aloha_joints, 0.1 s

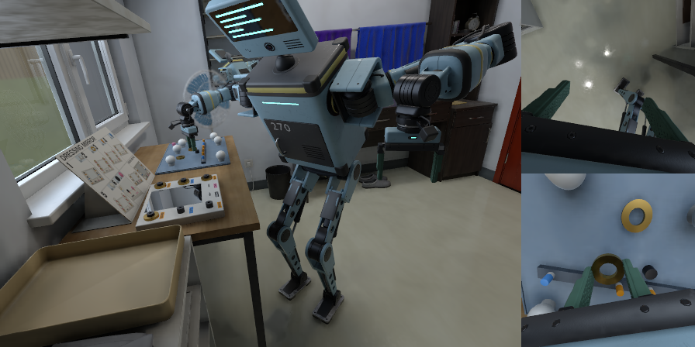R joints 121 126 -101 116 -96 81 2, 192 -622 67, -1 -2 -100, -19 -98 2, 44. L joints 82 124 -56 141 -76 76 -134, 237 460 172, -1 1 -100, 41 -91 -1, 110. Torso joints 364. Base. Camera 927 646 474, -64 -66 -39, -69 72 -9
[1.438, 2.169, -0.972, 2.465, -1.325, 1.327, -2.343, 1.00, 2.107, 2.196, -1.763, 2.023, -1.678, 1.418, 0.034, 0.40, 0.364, 0.000, 0.000, 0.000]

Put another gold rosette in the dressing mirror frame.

[1.448, 2.178, -0.955, 2.464, -1.306, 1.340, -2.350, 1.00, 2.086, 2.125, -1.679, 2.124, -1.647, 1.472, 0.121, 0.34, 0.358, 0.000, 0.000, 0.000]
